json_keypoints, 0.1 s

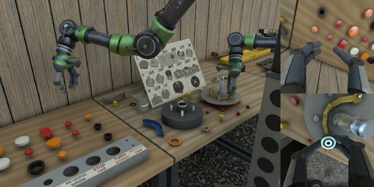R 194 -100 89, 2 -3 -100, 63 -77 4, 28, tips 0 -21 145, 12 24 147, -12 23 146. L 542 581 202, 0 0 -100, -38 92 0, 30, tips 0 24 145, 12 -23 147, -12 -23 147. Base. Camera -429 914 618, 73 -54 -43, -61 -79 -5
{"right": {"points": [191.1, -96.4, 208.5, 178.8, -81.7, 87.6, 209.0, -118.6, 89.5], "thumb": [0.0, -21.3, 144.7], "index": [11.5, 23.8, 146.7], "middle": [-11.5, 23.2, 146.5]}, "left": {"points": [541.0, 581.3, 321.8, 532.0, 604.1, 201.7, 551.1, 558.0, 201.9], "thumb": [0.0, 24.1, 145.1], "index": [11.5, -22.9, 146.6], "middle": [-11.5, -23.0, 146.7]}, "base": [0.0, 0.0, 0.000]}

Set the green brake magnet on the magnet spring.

{"right": {"points": [190.9, -96.7, 199.8, 183.4, -87.6, 79.2, 204.2, -113.2, 80.5], "thumb": [0.0, -1.8, 137.0], "index": [11.5, 4.9, 140.7], "middle": [-11.5, 5.3, 140.5]}, "left": {"points": [540.8, 581.3, 322.0, 531.7, 604.3, 201.8, 551.1, 557.6, 202.1], "thumb": [0.0, 23.5, 144.9], "index": [11.5, -23.2, 146.7], "middle": [-11.5, -23.4, 146.7]}}
